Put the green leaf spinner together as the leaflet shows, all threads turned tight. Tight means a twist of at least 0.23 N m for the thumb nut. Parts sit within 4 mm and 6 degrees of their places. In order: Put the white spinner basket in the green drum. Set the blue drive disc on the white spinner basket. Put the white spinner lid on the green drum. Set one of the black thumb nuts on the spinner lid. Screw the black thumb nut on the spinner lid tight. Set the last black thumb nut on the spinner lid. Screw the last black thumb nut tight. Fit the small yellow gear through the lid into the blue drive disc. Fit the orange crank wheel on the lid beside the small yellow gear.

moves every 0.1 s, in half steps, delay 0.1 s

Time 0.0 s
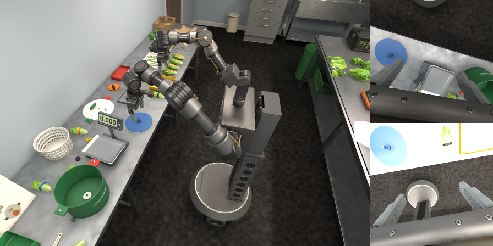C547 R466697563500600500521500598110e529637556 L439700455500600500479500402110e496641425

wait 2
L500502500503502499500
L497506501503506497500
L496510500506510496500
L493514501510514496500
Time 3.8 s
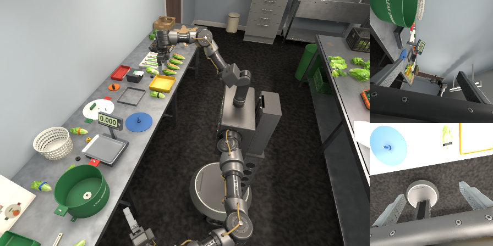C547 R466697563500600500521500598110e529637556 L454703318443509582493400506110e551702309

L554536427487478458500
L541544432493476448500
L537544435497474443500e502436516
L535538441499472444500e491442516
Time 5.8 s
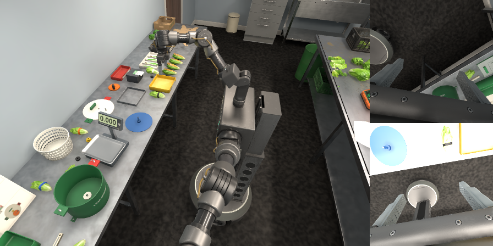C547 R466697563500600500521500598110e529638556 L478712274484598514407490464110e531657329

L490492498489488485500
L492494499490490487500
L492496499492492488500
L492496499493492491500
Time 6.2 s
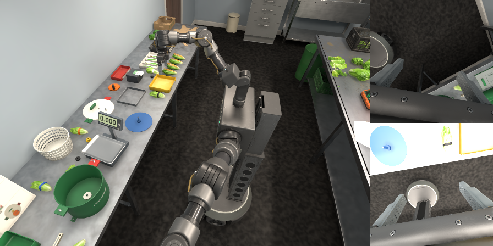C547 R466697563500600500521500598110e529637556 L476711274494600505410497456110e524656333

L494498500493494491500e482504508
L496498500494496493500
L497500501497496497500
L497498501499498497500
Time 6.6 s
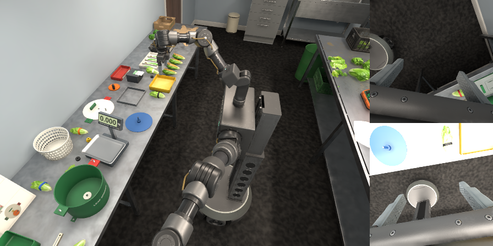C547 R466697563500600500521500598110e529637556 L475710274499600501412500452110e520656335

hold
hold
hold
B502500497
B507500488
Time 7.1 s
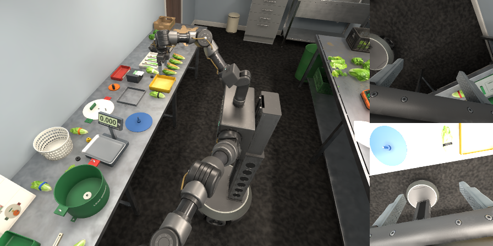C547 R466697563500600500521500598110e529637556 L475710274500600500412500452110e519657335

B515500476
R496504505 L493500506 B522499464
R495506507 L491500507498500499500 B528499454
R497504507 B534498446
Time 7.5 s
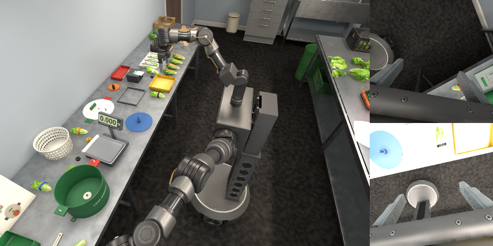C547 R468697571500600500527500596110e530637562 L457711283500600501409500458110e505656342

L498498504 B539498439
R501500503 L498498504 B543497431
B546497426
L498498506 B548497424
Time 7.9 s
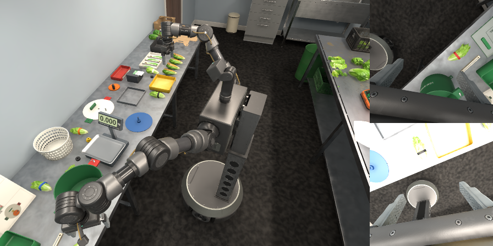C547 R474697597500600500545500589110e534637576 L410711316500600500403500475110e468656365

B547497425
B548496422
B546496425
B543497432
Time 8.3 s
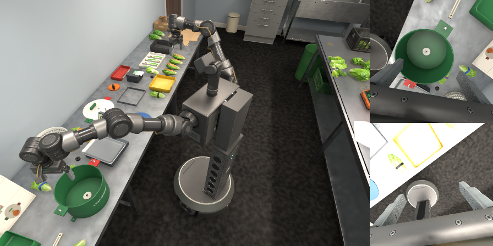C547 R489697628500600500565500576110e542637593 L359711369500600500400500499110e428656403

B540497439
B535498446
B529498455
L505498493 B523499463
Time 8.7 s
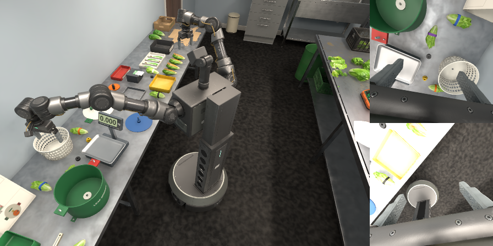C547 R506698650500600500578500562110e551637605 L329711422500600499402500518110e403656441

R502496496 B516499474
L503498493 B509499486
R499496493 L502500490
hold
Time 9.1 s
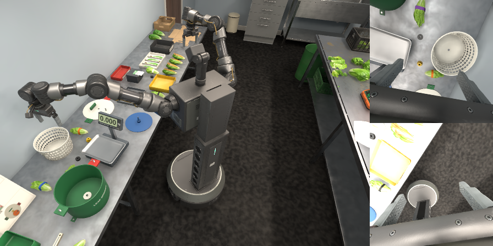C547 R514698659500600500583500556110e555637610 L319710445500600499404500526110e394656458

hold
hold
hold
hold
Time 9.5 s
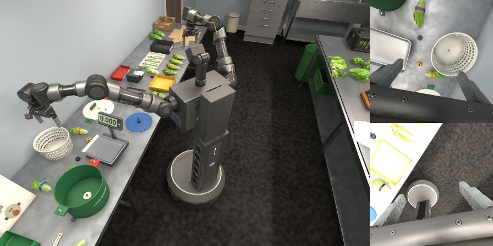C547 R514697658500600500583500556110e555637610 L320710444500600500404500526110e394656458

hold
hold
hold
hold
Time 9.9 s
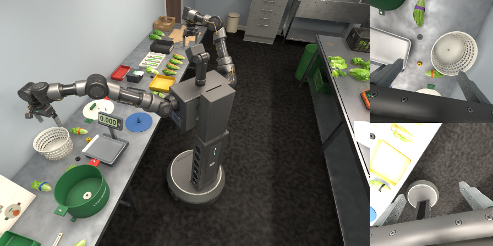C547 R514697658500600500583500556110e555637610 L319710444500600500404500526110e394656458

L499532508500500500481
L498568514500502500460
L497594512
L497602507500502500460
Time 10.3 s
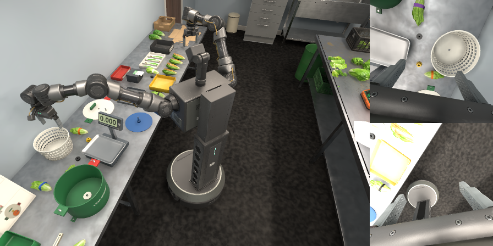C547 R515697658500600500583500556110e555637609 L319717446500600500404500527094e393657460

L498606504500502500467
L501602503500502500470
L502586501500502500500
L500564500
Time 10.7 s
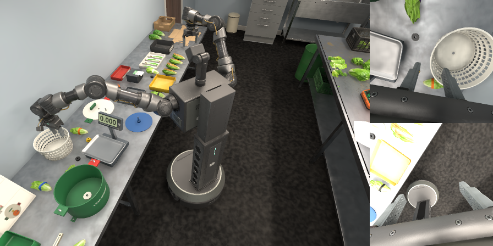C547 R514697658500600500583500556110e555637610 L319739447501600500404501528037e389662464

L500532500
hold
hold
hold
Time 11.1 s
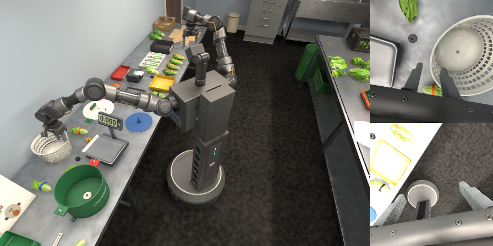C547 R514697658500600500583500556110e555637610 L319748447501600500404501529035e387666465

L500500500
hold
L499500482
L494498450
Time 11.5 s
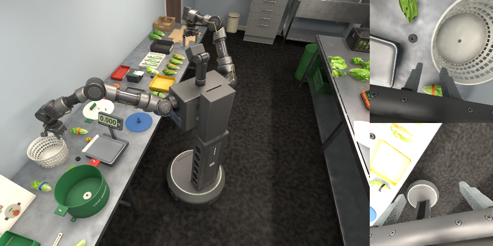C547 R514697658500600500583500556110e555637610 L319748447500600500404501529035e387665465

L494498431
L493500432
L494502452
L498500480499502502500
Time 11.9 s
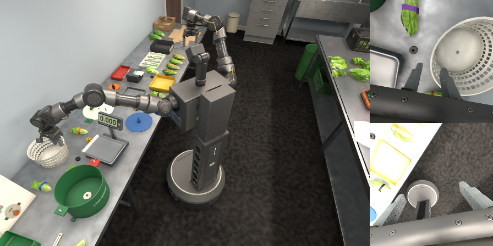C547 R514697658500600500583500556110e555637610 L318748435500600500404500529035e387670457

hold
hold
hold
hold
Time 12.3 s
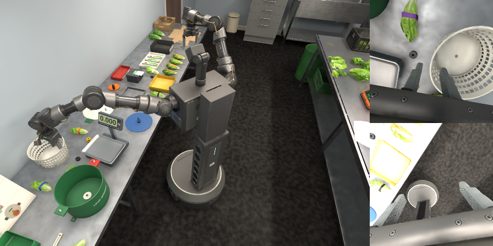C547 R514697658500600500583500556110e555637610 L317748433500600500405500530035e387671455

hold
L498500499
hold
hold
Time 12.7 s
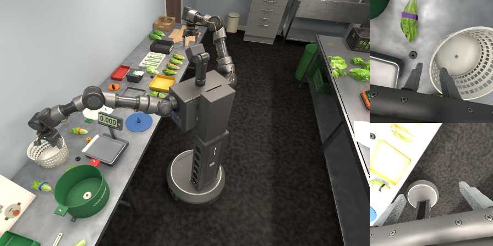C547 R514697658500600500583500556110e555637610 L317748432500600500404500530035e387671455

hold
L501528498
L500554500
L500562500
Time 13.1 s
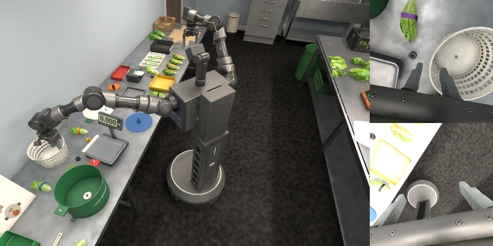C547 R514697658500600500583500556110e555637610 L317750432500600500405500530035e386672455

L500550500
L502528501
L503508499
hold
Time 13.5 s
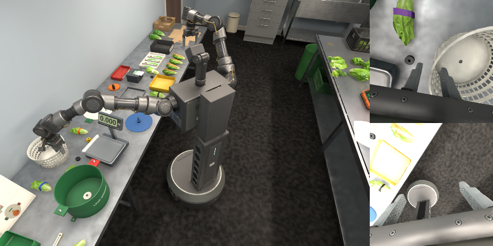C547 R514697658500600500583500556110e555637609 L317761432500600500405500530035e384677455

L500498500500500500464
hold
hold
hold
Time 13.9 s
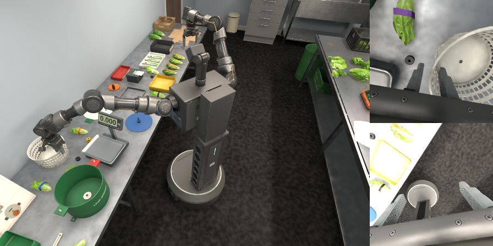C547 R514697658500600500583500556110e555637609 L317760432500600500405500530023e384677455

hold
hold
hold
hold
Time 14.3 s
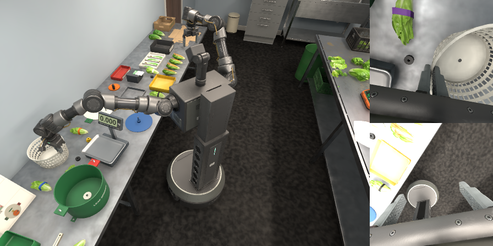C547 R515697658500600500583500556110e555637609 L317760432498600500405498530006e384677455

L503474499
L501444498e507486494
L502426501500498496500
L500420500500494500500
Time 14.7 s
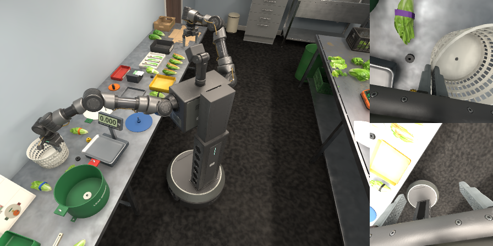C547 R514697658500600500583500556110e555637609 L317755432499600500405499530004e385675455

L497400501501490503500
L503388497501486503500
L521388487500480504500
L544400471498478504500
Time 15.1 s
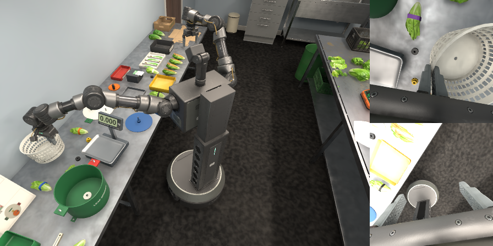C547 R514697658500600500583500556110e555637610 L317735432500600500403500523004e389667452

L568424454499480502500
L585448444501482503500
L595464437501482503500
L597468436499482502500
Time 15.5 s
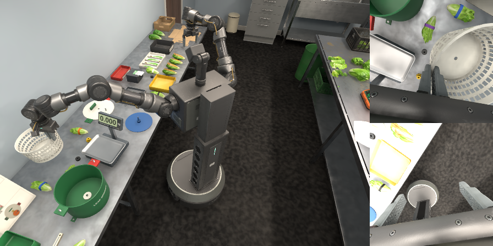C547 R514697658500600500583500556110e555637610 L330719423498600500400498508004e401651451

L599472437497482501500
L597476436499482502500e549458501
L597480436499482502500e546464497
L600486435499482502500e545468495
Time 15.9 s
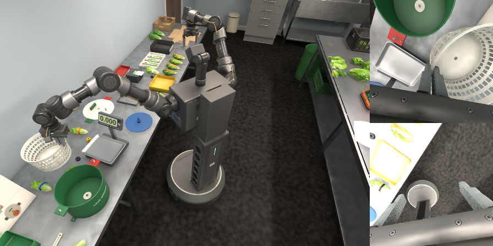C547 R514697658500600500583500556110e555637610 L351713410496600500400496495004e413639451

L600490435499484502500e533478498
L600492435499484502500e518490499
L597494436497482501500e511494494
L590496439497482501500e513496488
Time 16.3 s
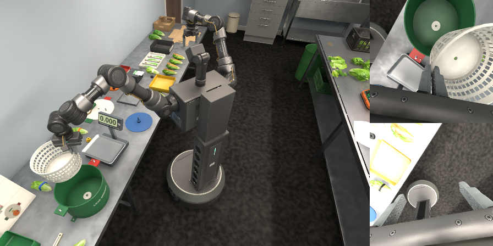C547 R514697658500600500583500556110e555637609 L372711395495600499402495482004e420634450

L574498450499486502500e514496486
L555498466500492500500e512498487
L529498482500496500500
hold
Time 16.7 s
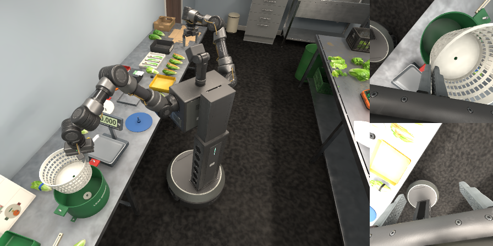C547 R515697658500600500583500556110e555637609 L388711385495600498404495472004e423633447

hold
hold
hold
L502498501499500502500
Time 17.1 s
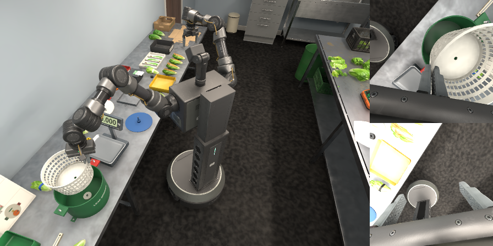C547 R514697658500600500583500556110e555637609 L389711384495600498404495472004e424633446

L507510494
L514532482498500504500
L513556479
L508574486
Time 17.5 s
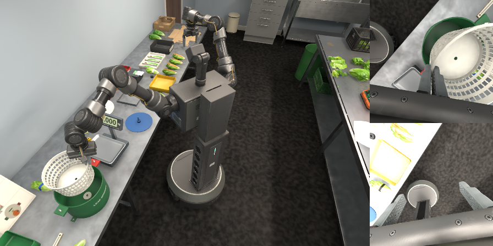C547 R514697658500600500583500556110e555637609 L390714383494600498404494472004e423634445

L502578496
L500578500e457536495
L501578503
L502578501
